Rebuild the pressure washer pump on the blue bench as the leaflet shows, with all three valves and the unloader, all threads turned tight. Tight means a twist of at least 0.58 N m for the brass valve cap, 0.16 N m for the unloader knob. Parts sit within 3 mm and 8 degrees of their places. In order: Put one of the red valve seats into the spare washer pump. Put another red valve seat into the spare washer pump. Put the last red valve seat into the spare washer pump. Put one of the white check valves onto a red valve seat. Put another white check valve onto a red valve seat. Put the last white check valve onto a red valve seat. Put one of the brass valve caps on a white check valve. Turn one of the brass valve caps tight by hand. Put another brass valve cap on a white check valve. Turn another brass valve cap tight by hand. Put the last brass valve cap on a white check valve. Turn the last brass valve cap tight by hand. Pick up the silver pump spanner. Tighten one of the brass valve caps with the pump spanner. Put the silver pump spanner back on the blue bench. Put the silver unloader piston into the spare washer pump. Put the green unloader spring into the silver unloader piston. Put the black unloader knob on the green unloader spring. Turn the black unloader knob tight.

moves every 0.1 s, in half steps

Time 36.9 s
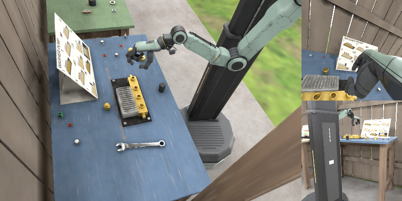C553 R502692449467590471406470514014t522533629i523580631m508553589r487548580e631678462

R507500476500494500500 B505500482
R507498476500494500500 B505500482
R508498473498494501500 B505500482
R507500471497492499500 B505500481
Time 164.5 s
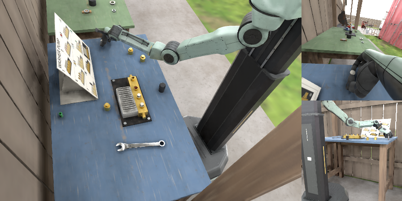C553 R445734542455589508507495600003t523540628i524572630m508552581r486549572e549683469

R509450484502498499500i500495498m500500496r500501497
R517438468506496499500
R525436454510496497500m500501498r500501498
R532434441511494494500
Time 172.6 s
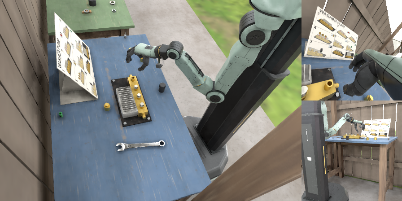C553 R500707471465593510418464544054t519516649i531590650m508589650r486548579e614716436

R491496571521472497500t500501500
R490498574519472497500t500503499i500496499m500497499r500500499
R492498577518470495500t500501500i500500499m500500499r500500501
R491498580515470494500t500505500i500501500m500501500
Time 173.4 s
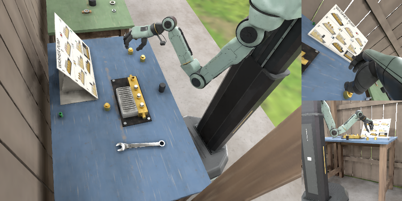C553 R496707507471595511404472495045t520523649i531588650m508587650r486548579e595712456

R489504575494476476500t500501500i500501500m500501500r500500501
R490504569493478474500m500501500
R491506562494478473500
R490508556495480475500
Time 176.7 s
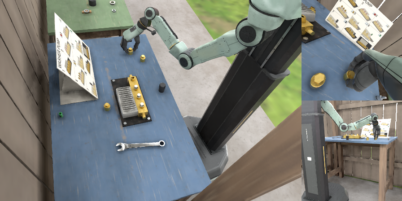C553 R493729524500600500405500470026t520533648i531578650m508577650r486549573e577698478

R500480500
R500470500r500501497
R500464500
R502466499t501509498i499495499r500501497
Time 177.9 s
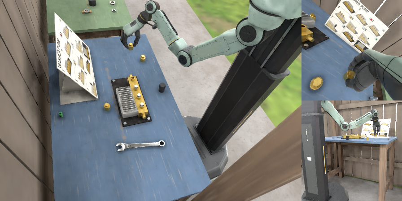C553 R493719524500600500405500470025t520534648i531578650m508577650r486552567e575695480

R500470500e500470500
R500460500e500462500
R500452500e498458501
R500450500e498458501
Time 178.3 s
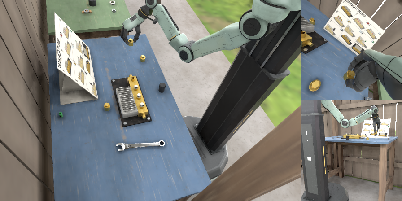C553 R493710524500600500405500470025t520534648i531578650m508577650r486552567e575687480

R500452500e498458501
R500458500e500460500
R502462499e502462499
R502462499e502462499
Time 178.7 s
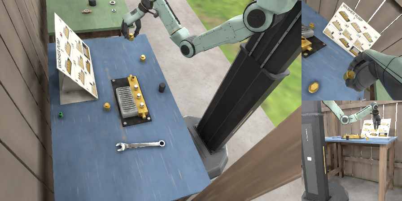C553 R493702524500600500405500470025t520534648i531578650m508577650r486552567e575678481

R500462500e500460500
R500460500e500460500
R500458500e500460500
R500460500e500460500
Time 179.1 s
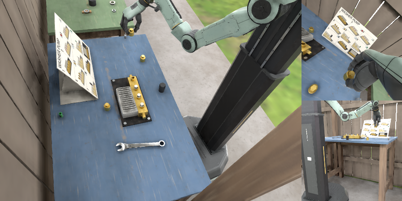C553 R493692524500600500405500470025t520534648i531578650m508577650r486552567e575669481

R502460499e500460500
R502458499e502460499
R500456500e500458500
R500460500e500460500
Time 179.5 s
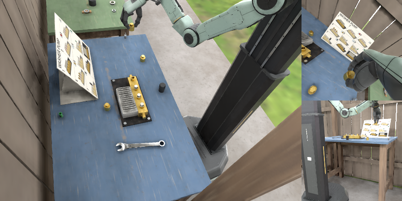C553 R493683524500600500405500470025t520534648i531578650m508577650r486552567e575660481

R500462500e500462500
R499462498e500462500
R499460498e500460500
R502462499e502460499
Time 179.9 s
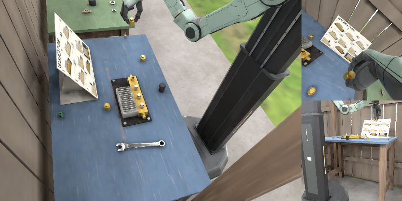C553 R493674524500600500405500470025t520534648i531578650m508577650r486552567e575652481

R502470499e503462496
R500482500e503476496
hold
hold
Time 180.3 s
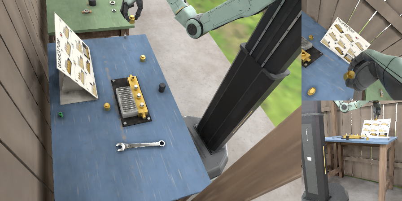C553 R493671524500600500405500470025t520534648i531578650m508577650r486552567e575646480

hold
hold
hold
B499500501
B497500505
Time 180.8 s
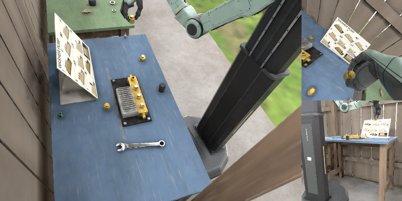C553 R493671523500600500405500469025t520534648i531578650m508577650r486552567e575647480

B494500511
B489500519
B484500526
R504496498 B480499534
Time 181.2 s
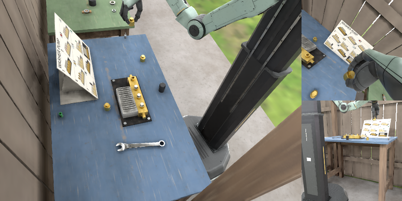C553 R493671517500600500407500464025t520534648i531578650m508577650r486552567e577647479

B476499540
B472499545
R500500500 B469499550
B467498556
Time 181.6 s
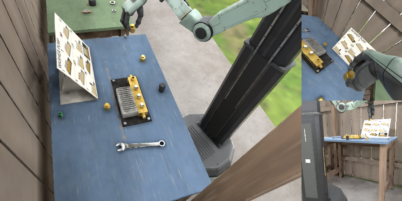C553 R495671501500600500413500450025t520534648i531578650m508577650r486552567e584647476

B464498560
R501498497t502512497 B462498562
B461498564
B460497566
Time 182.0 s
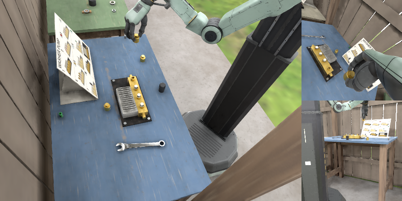C553 R501671480500600500425500434025t520534648i531578650m508577650r486552567e593647474

B459497567
B459497565
B460498564
B461498563
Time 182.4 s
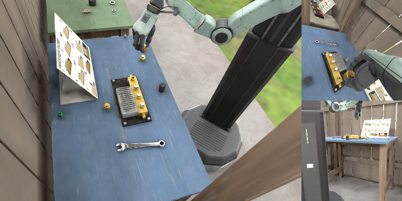C553 R511671464500600500437500422025t521534648i531578650m508577650r486552567e603647473

B463498562
B465498558
B468498553
B471498548
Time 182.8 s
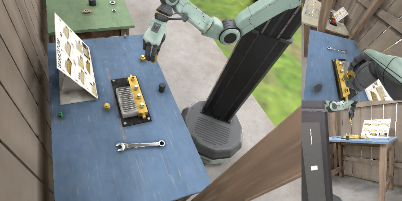C553 R524671447500600500454500411025t521534648i531578650m508577650r486552567e612647474

R498498501 B474498542
B477499535
B482499528
B486499522
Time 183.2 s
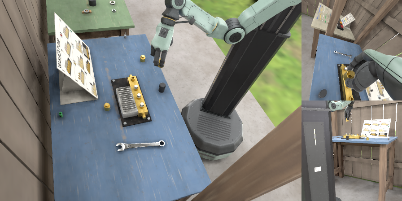C553 R533671440500600500464500407025t521534648i531578650m508577650r486552567e617647476

R499500498 B490499516
R498500501 B495499509
B501499503
B507499501
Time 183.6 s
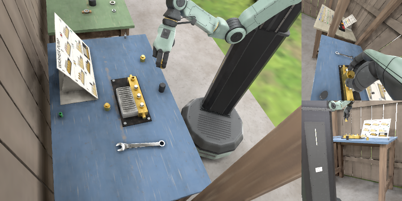C553 R534671439500600500465500406025t521534648i531578650m508577650r486552567e618646477

B515499501
B523500503
B531500505
R501502493 B537500504
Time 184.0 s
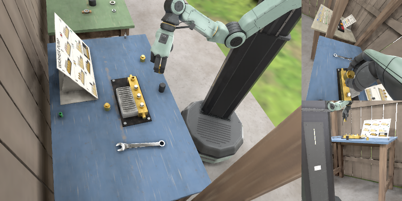C553 R531671428500600500465500406025t521534648i531578650m508577650r486552567e616647468

B543500503
B548500503
B553500502
B557500502
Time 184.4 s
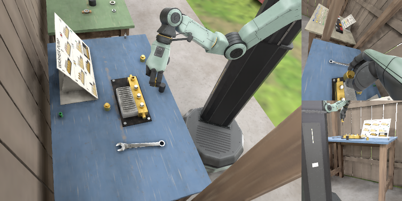C553 R526671407500600500465500406025t521534648i531578650m508577650r486552567e611647448

B560500502
B562500502
Rt500512497 B562500502
B562501502
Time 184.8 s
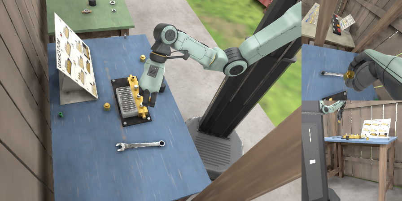C553 R520671380500600500466500406025t520534648i531578650m508577650r486552567e605647421

B561501502
B559501500
B556500500
B551500500
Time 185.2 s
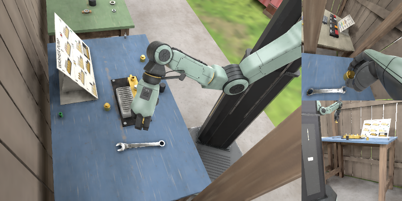C553 R514671354500600500466500406025t520534648i531578650m508577650r486552567e599647396

B546500500
B540500500
B534500500
B527500500
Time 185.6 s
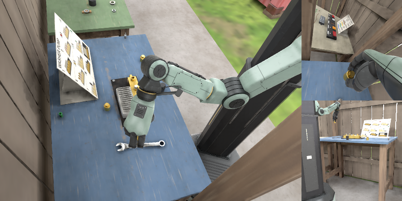C553 R510671338500600500466500406025t520534648i531578650m508577650r486552567e595647378

B520500500
B512500500
hold
B500500495
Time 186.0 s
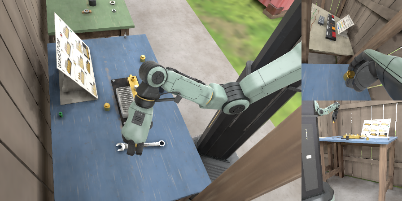C553 R509671333500600500466501406025t520534648i531578650m508577650r486552567e593647372

B500500488
B500500481
B500500475
R498500501 B500500469
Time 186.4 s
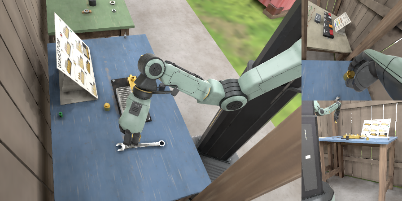C553 R505671343500600500460500408025t520534648i531578650m508577650r486552567e592647375

B500500463
B500500457
B500500452
B499500448
